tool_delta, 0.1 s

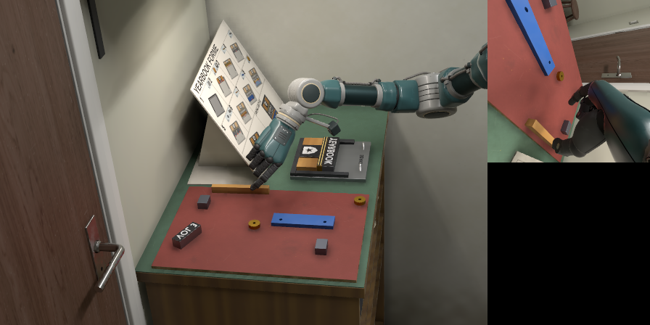R -59 1023 1592, -60 79 13, -19 1 -98, 43, tips 15 7 124, 15 87 125, 7 44 74, -10 40 66, -21 40 59. Base. Camera 1096, -5 52 85, 100 9 0

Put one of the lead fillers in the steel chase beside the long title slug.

R453518536500497500501t499499500i500500500m500500500r500500500l500500500 B500500500
